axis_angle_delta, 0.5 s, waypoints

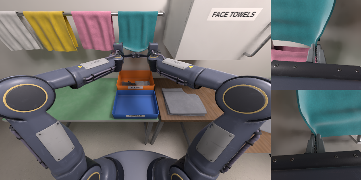R 675 -98 395, 100 0 -5, 5 0 100, 3. L 676 96 395, 100 0 -5, -5 0 -100, 3. Base. Head 0 45. Camera 54 0 623, 71 0 -71, 0 -100 0

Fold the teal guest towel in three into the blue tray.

right position: -6.4 0.2 1.9; rotation: 0.00 1.00 -0.04 10.9; gripper: 0.0
left position: -6.4 0.5 2.0; rotation: 0.00 1.00 0.00 10.9; gripper: 0.3
base: 0.0 0.0 0.0
